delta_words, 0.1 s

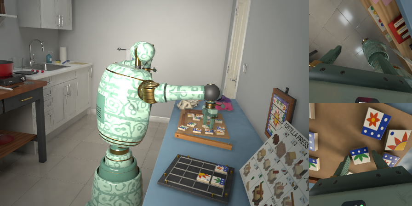R 386 543 1521, 0 100 0, 35 0 -94, 66. L -45 403 1936, 0 100 0, 44 0 -90, 110. Base. Camera 569, 2 26 96, 100 -7 0

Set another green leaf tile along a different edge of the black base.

R left 1 down 1 ccw 1 close 23 L right 0 B500500500
